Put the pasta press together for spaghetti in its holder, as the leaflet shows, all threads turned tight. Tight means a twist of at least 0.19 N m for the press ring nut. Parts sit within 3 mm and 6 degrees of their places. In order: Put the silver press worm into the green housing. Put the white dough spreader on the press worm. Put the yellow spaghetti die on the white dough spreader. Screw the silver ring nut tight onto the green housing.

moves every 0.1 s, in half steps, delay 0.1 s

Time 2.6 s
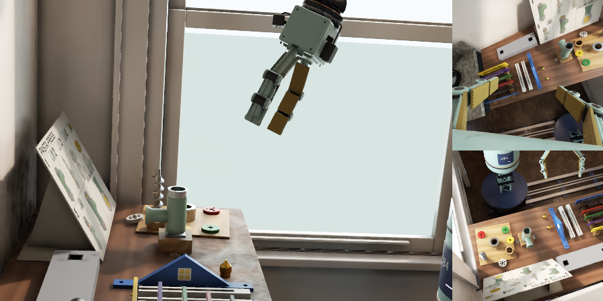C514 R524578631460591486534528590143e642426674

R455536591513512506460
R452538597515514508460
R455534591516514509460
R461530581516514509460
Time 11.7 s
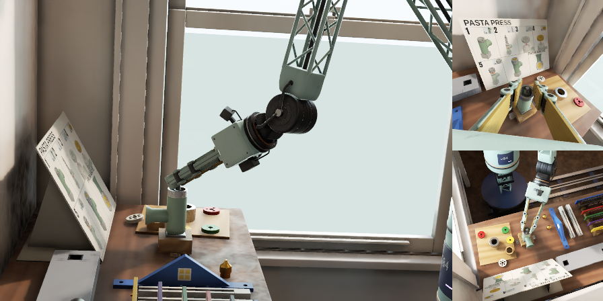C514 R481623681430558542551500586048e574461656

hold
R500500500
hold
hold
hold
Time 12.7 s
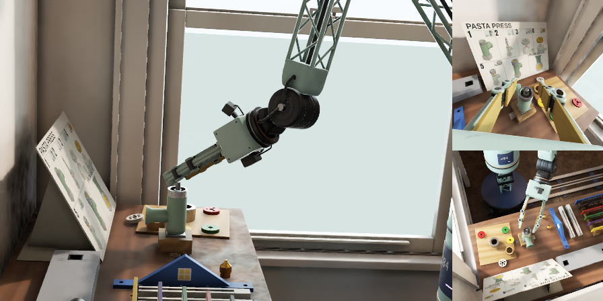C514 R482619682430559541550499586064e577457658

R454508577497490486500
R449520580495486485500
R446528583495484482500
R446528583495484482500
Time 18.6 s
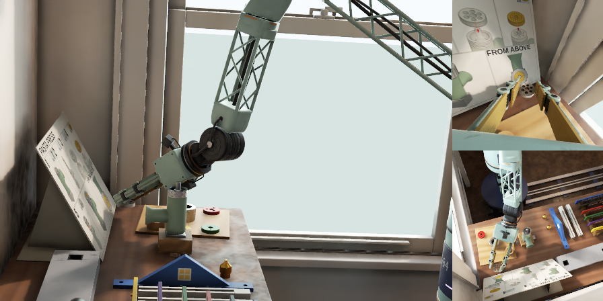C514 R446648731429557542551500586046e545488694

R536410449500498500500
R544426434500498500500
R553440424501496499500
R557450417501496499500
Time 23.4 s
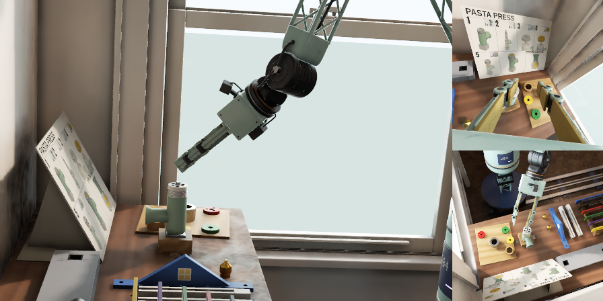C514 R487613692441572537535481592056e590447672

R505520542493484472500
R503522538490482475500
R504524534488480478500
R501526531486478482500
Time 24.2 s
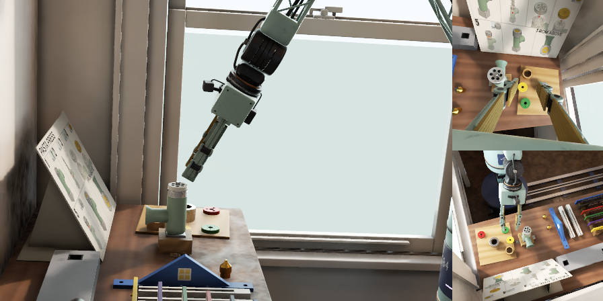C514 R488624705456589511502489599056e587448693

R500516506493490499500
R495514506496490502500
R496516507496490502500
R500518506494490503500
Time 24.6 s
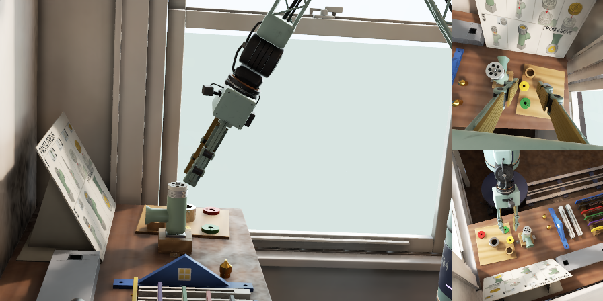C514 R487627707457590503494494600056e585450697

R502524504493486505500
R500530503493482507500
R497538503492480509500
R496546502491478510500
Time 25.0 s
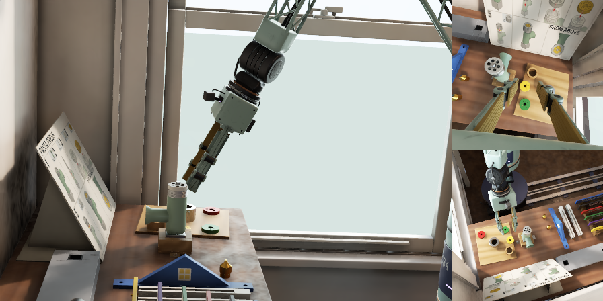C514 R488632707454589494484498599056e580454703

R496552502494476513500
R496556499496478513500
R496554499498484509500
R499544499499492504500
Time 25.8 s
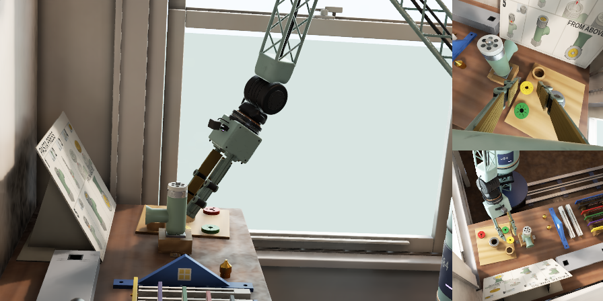C514 R486647708448584482467500594056e568465713

R490526496
R486540495
R486542495
R488542495
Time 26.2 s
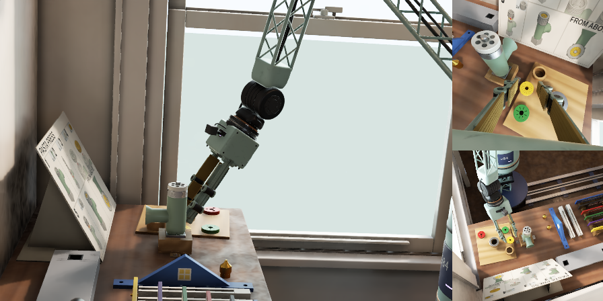C514 R484653707449584482467500594056e562471713

R490532496
R496516499
R497506500
hold
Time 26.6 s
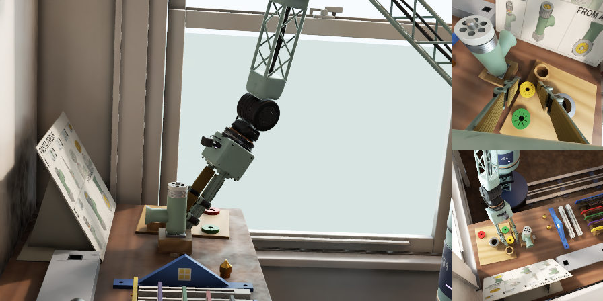C514 R482659706449584482467500594056e558475713

R500500500500500500460
R500500500500500500460
R500498500500500500460
R499500501500500500460
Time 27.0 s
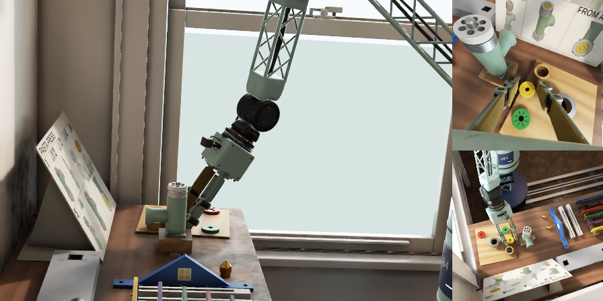C514 R483659706449584482467500594045e558475713

R500500500500500500490
R500500500500500500490
R500500500500500500490
hold
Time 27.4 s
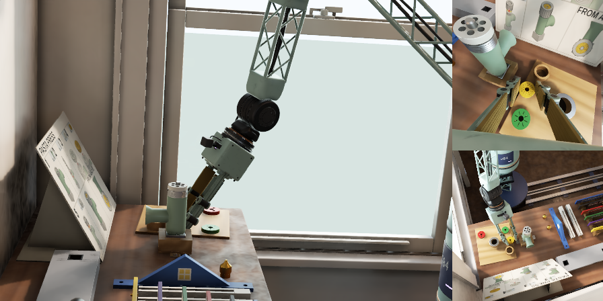C514 R482659706449584482467500594045e558475713

R500500500
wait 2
R500480500
R500456500500498500500
R503426500500494500500
R500410500499488499500
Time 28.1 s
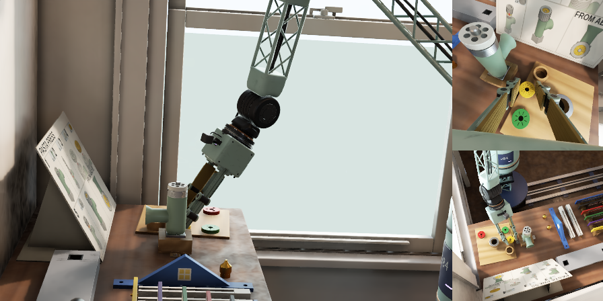C514 R483653706448584482466499594045e564469712

R500404500499484499500
R500408500499484499500
R498414496500482500500
R498410487500482500500
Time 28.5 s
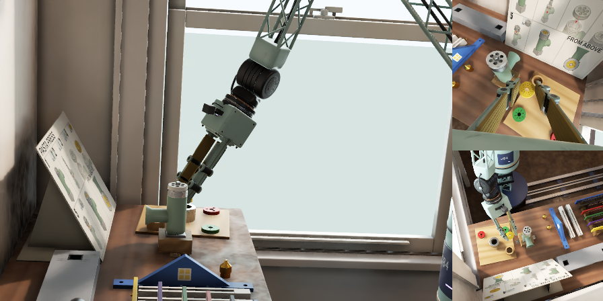C514 R482634706451584477457500590045e578457711

R499410477499480499500
R495424449499480499500
R489442423499478499500
R485466403499480501500
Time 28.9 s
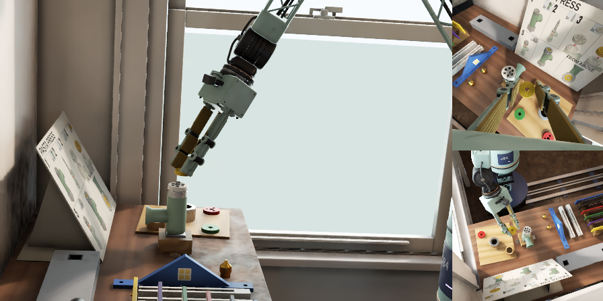C514 R482617699455584471445500583045e587449706

R488484406499484501500
R493508434497490503500
R496526466
R498524490
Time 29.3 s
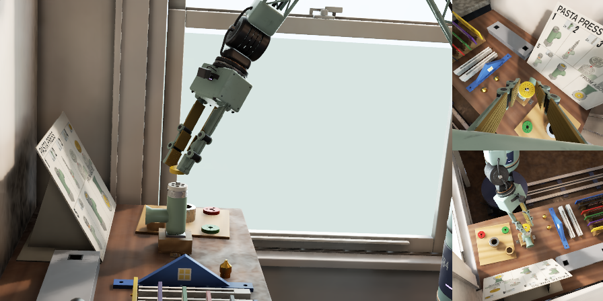C514 R480615682458585467437499578045e585450699

R500512497497498500500
hold
hold
hold
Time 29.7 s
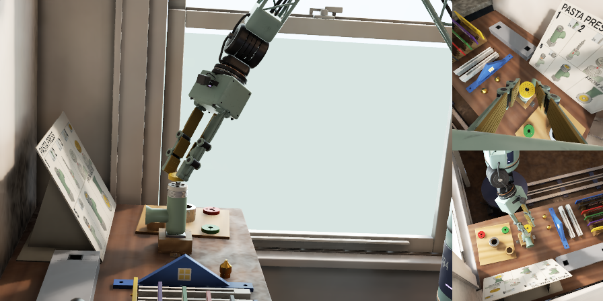C514 R480617682458584466437500577045e584451700

R501504501
R501508501
R501512501
R501512501
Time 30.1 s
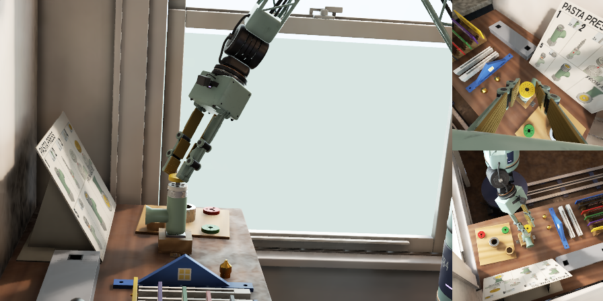C514 R480618682458584466436500577045e583451700

R500512500
R500512500
hold
R500504500
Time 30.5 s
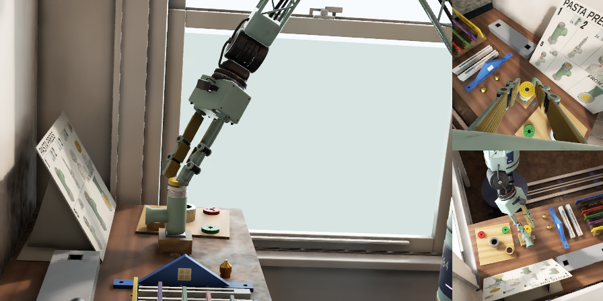C514 R480621682458584466436500577045e582452701

hold
hold
R500500500500500500519
hold
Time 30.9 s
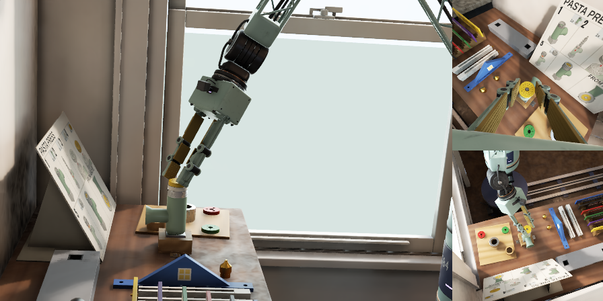C514 R480621682458584466437500577046e582452701

hold
hold
hold
hold
R501482501500500503516
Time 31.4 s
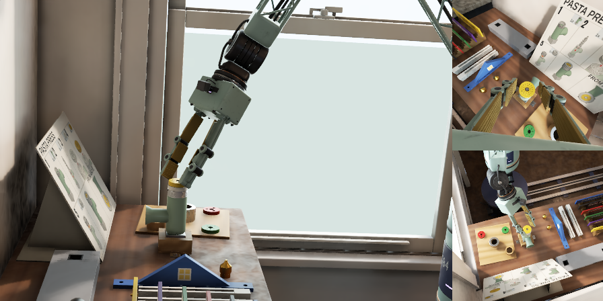C514 R480621682458584466437500577064e582452701

R505462507502502504500
R508444521505514507500
R507444536508524510500
R507468549510532507500
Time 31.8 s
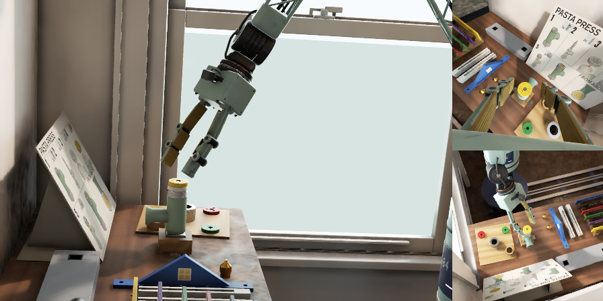C514 R481611686451582472444495582080e591446699

R504492558510536501500
R501516558511538497500
R501524555513536495500
R502530551514536491500
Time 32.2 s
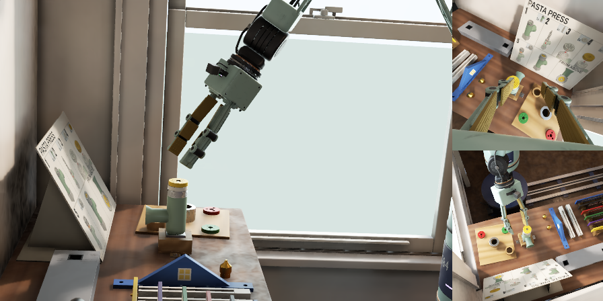C514 R482612698446584490466489593080e594444697

R501532550512536490500
R499528548511538488500
R498528547509538487500
R498528544506536484500
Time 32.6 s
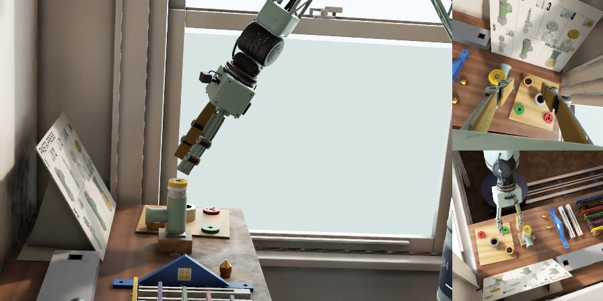C514 R482618708453588508489485598080e589447694

R501526544503536481500
R499526545502538480500
R499530543499536480500
R499526543495534482500
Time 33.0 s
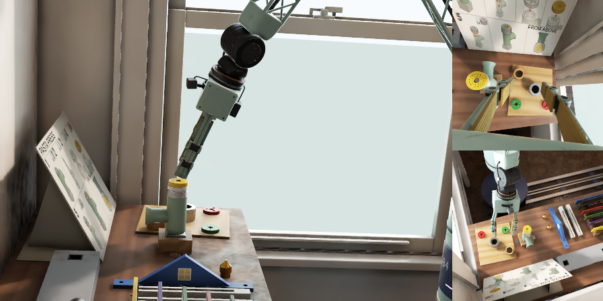C514 R482624716468593518512485598080e581452694

R501524541491534483500
R500528538489532485500
R500530538487530485500
R500534535485530484500
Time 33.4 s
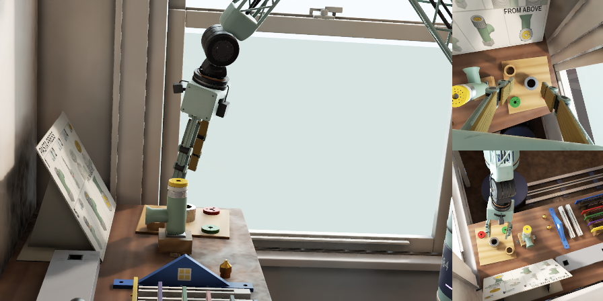C514 R482629724483597516533491594080e574458700

R500540533482528484500
R500546524481526485500
R501550520480524487500
R501550511484516491500
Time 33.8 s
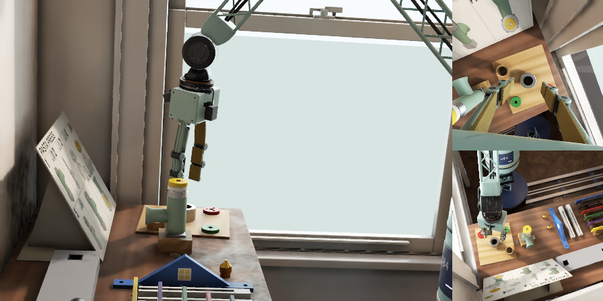C514 R483638730497600504550498587080e564468709

R500544506491510495500
R501524501497504497500
hold
hold
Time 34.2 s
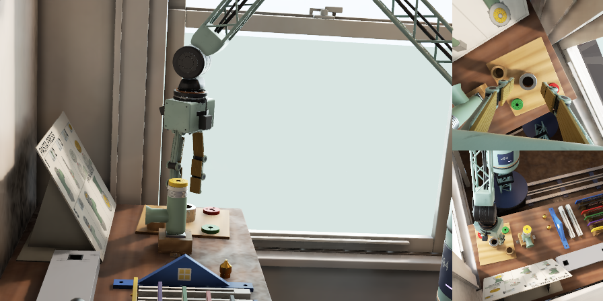C514 R483645730501600500554500584080e560473713

hold
R500510500
R500520500
R500530500
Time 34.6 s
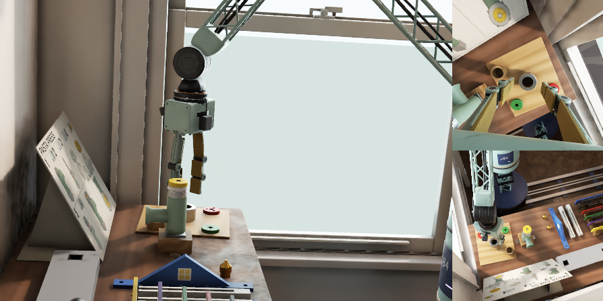C514 R483646731500600500554500584080e559474713

R500536500
R500538500
R500540500
R500532500
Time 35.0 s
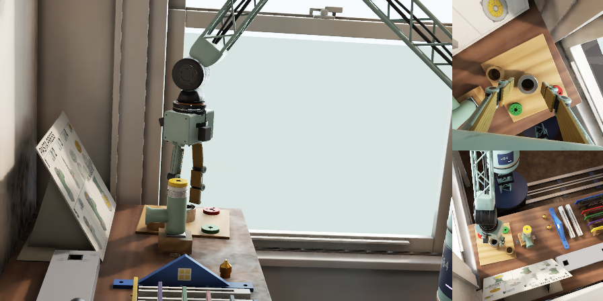C514 R483654731501600500554500584080e555478714

R501524501
R501512501
hold
R500500500
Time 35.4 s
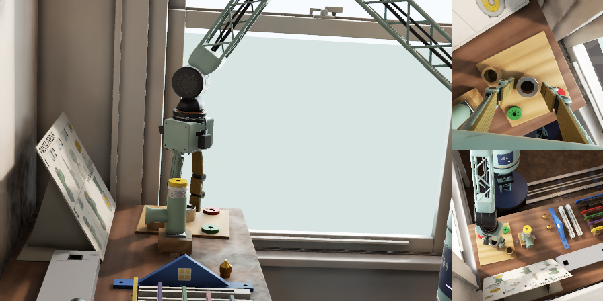C514 R483657731500600500554500584080e554480714

R500500500500500500460
R500502500500500500460
R500500500500500500460
R500500500500500500460
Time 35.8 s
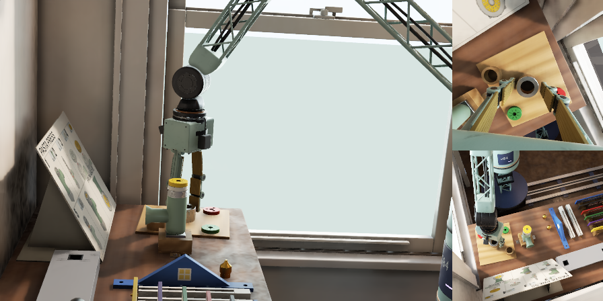C514 R483657731500600500554500584063e554480714

R500500500500500500460
R500500500500500500490
R500500500500500500490
R500500500500500500490
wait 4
R500482500
R500460500
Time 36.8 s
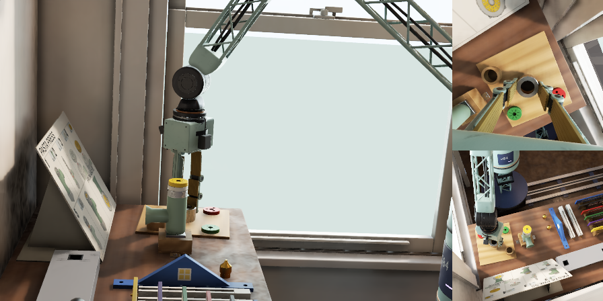C514 R483657731500600500554500584057e554480714

R500428497500496500500
R498410493500492500500
R499400483499488499500
R499400472500486497500
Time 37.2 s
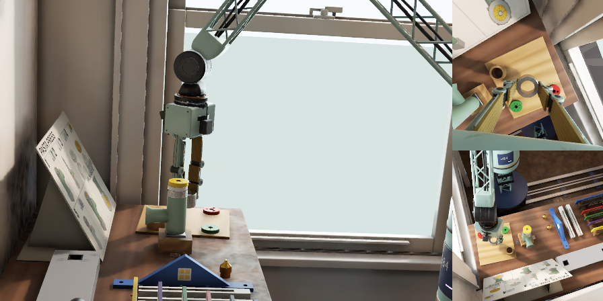C514 R483642730499600500551500586057e563470711

R498406455500486497500
R496414439500486497500
R495426428499484499500
R493438418499484499500
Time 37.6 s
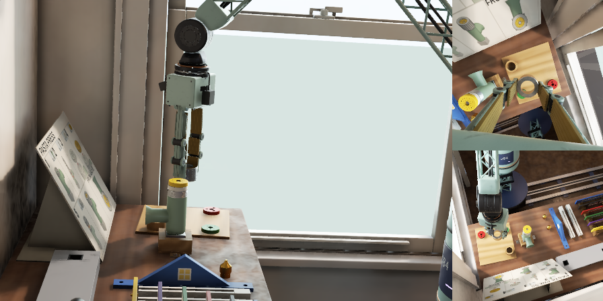C514 R482623720500600501541500591057e571461703

R493448410499484499500
R493456404499484499500
R494460403499484499500
R493464404497486500500
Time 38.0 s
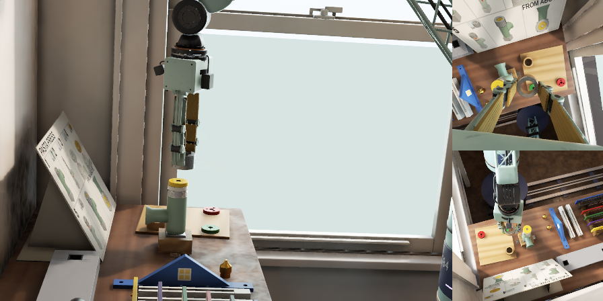C514 R481612701500600501530499595057e575456692

R494482408497488500500
R495508420496490499500
R496532448
R499538477497496500500
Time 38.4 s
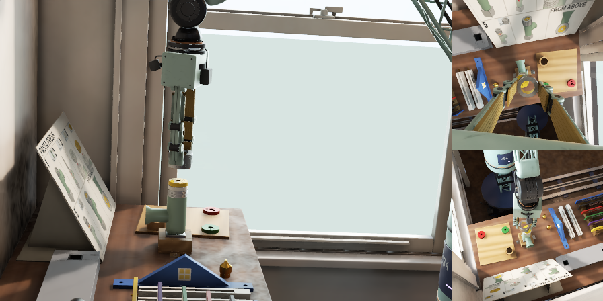C514 R480610683500600501522499597057e574457683

R500526497
hold
hold
R500500500
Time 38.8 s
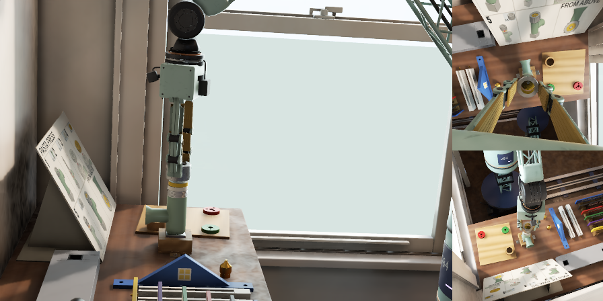C514 R480615682500600500521500598057e573458684

hold
R501504501
R503508503
R503512503
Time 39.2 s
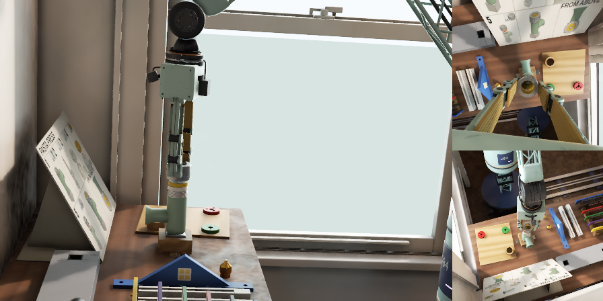C514 R480615682500600500521500598057e573458684

R501512501
R500512500
R497512500
R497512500
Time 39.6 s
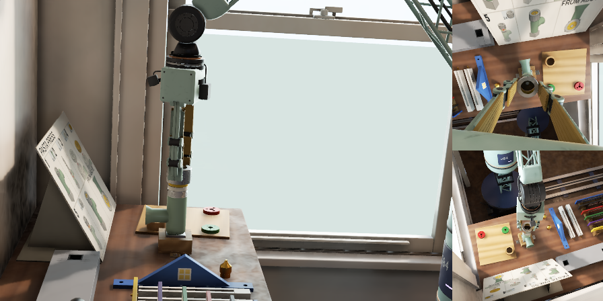C514 R480618682500600500521500598057e572459684

R499512499
R500510500
R500510500
R500510500
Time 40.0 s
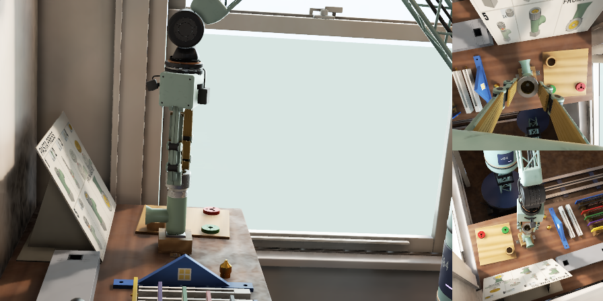C514 R480620682500600500521500598057e570460684

R500512500
R500510500
hold
hold
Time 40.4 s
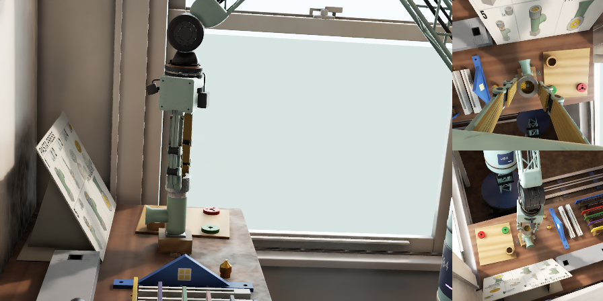C514 R480622682500600500521500598057e570461684

R500502500500534500500
R500502500500570500500
R500502500500586500500
R500502500500586500500
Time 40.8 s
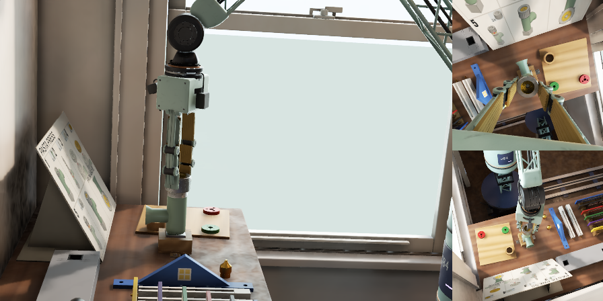C514 R480622682500600500551500586057e570461684

R500502500500586500500
R500502500500586500500
R500502500500586500500
R500502500500586500500
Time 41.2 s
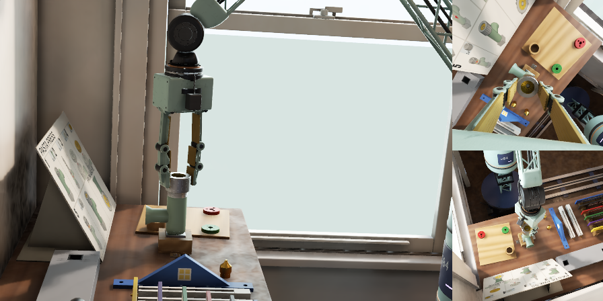C514 R480622682500600500592500540057e570461684

R501502501500586500500
R501502501500586500500
R501502501500586500500
R500502500501586499500
